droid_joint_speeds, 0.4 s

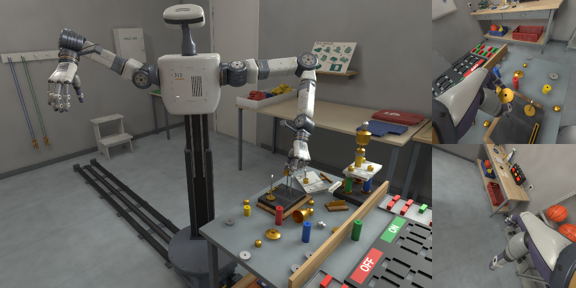R joints -8 119 22 113 100 -58 36, 502 -359 550, 0 0 -100, 100 0 0, 96, tips 15 -12 123, 21 106 124, 4 106 125, -13 107 122, -28 104 102. L joints 61 103 -107 114 -53 5 159, 354 435 194, 4 -40 -91, -99 -10 0, 21, tips 15 -21 124, 15 -71 125, 6 -44 65, -10 -43 57, -21 -41 52. Torso joints 869. Base. Camera 1429 166 775, -92 -4 -38, -3 100 -3

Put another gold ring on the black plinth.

[0.00, 0.01, 0.00, 0.00, 0.01, 0.00, 0.00, 0.00, 0.000, 0.000, 0.000, 0.000, 0.000, 0.000, 0.000, 0.000, 0.000, 0.000, 0.000, 0.000, 0.000, 0.000, 0.000, 0.62, 0.11, -0.45, -0.11, 0.21, 0.37, -0.45, 0.94, 0.000, 0.000, 0.000, 0.000, 0.000, 0.000, 0.000, 0.000, 0.000, 0.000, 0.000, 0.000, 0.000, 0.000, 0.000, -0.003, 0.000, 0.000, 0.000]
